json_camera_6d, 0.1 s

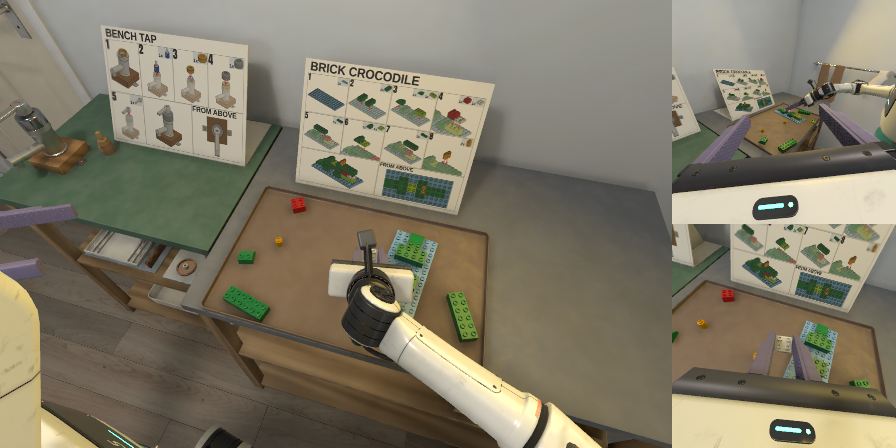R 67 58 707, 9 -23 97, 99 8 -7, 31. L -420 20 526, 96 -17 20, 26 56 -78, 128. Base. Camera 692, -1 -60 -80
{"right": {"position": [0.067, 0.058, 0.707], "rotation": [0.062, -0.970, -0.235, 0.994, 0.080, -0.069], "gripper": 0.031}, "left": {"position": [-0.420, 0.020, 0.526], "rotation": [-0.020, -0.810, -0.586, 0.262, 0.562, -0.785], "gripper": 0.128}, "base": [0.000, 0.000, 0.000]}

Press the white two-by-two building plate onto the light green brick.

{"right": {"position": [0.093, 0.101, 0.687], "rotation": [0.163, -0.957, -0.238, 0.964, 0.206, -0.167], "gripper": 0.000}, "left": {"position": [-0.420, 0.020, 0.526], "rotation": [-0.019, -0.810, -0.586, 0.263, 0.561, -0.785], "gripper": 0.128}, "base": [0.000, 0.000, 0.000]}
